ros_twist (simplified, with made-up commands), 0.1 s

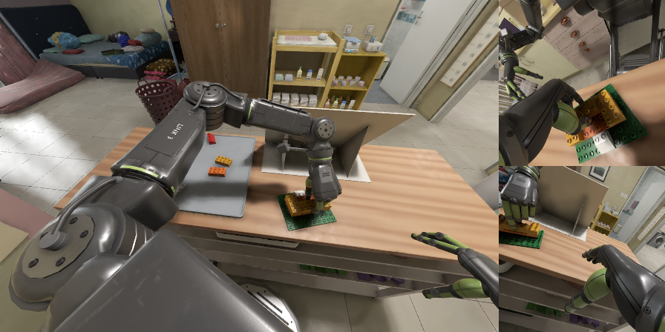R 392 -242 72, 15 39 -91, 91 31 29, 96, tips 15 -12 123, 21 106 124, 4 106 125, -13 107 122, -28 104 102. L 413 30 56, 1 -1 -100, 72 69 0, 14, tips 15 -27 124, 15 -67 125, 7 -45 63, -10 -42 56, -22 -42 51. Base. Head 33 47. Camera 88 42 509, 57 38 -73, 55 -84 0

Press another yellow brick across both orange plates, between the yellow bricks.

right_twist: {linear: {x: -0.005, y: 0.001, z: 0.002}, angular: {x: 0.00, y: 0.00, z: 0.00}}
right_gripper: {position: 0.096}
right_thumb: {thumb_x: 0.000, thumb_y: 0.000, thumb_z: 0.000}
right_index: {index_x: 0.000, index_y: 0.000, index_z: 0.000}
right_middle: {middle_x: 0.000, middle_y: 0.000, middle_z: 0.000}
right_ring: {ring_x: 0.000, ring_y: 0.000, ring_z: 0.000}
right_little: {little_x: 0.000, little_y: 0.000, little_z: 0.000}
left_twist: {linear: {x: -0.004, y: 0.007, z: -0.055}, angular: {x: 0.02, y: 0.02, z: -0.04}}
left_gripper: {position: 0.000}
left_thumb: {thumb_x: 0.000, thumb_y: 0.000, thumb_z: 0.000}
left_index: {index_x: 0.000, index_y: 0.000, index_z: 0.000}
left_middle: {middle_x: 0.000, middle_y: 0.000, middle_z: 0.000}
left_ring: {ring_x: 0.000, ring_y: 0.000, ring_z: 0.000}
left_little: {little_x: 0.000, little_y: 0.000, little_z: 0.000}
cmd_vel: {linear: {x: 0.000, y: 0.000}, angular: {z: 0.00}}
head: {pan: 0.00, tilt: 0.00}
